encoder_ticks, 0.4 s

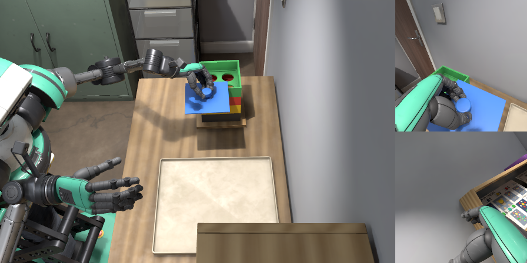R joints 82 62 -31 131 -148 68 -62, 519 -178 544, 77 63 -13, 62 -67 41, 96, tips 15 -12 123, 21 106 124, 4 106 125, -13 107 122, -28 104 102. L joints 53 53 -18 113 29 -101 91, 581 359 249, 47 -19 -86, -45 -89 -4, 26, tips 16 -26 126, 21 -68 127, 3 -67 128, -13 -63 120, -28 -81 110. Torso joints 210. Base. Camera 788 -605 1240, -16 61 -77, 98 18 -5
2980,2748,1698,3539,366,2817,1345,96,15,-12,123,21,106,124,4,106,125,-13,107,122,-28,104,102,2656,2651,1840,3335,2382,899,3086,26,16,-26,126,21,-68,127,3,-67,128,-13,-63,120,-28,-81,110,210,0,0,2048

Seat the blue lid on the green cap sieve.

2977,2750,1699,3540,366,2816,1347,96,15,-12,123,21,106,124,4,106,125,-13,107,122,-28,104,102,2635,2724,1918,3202,2458,1010,2967,12,17,-44,122,21,-58,125,4,-56,124,-13,-63,120,-28,-80,110,211,0,0,2048
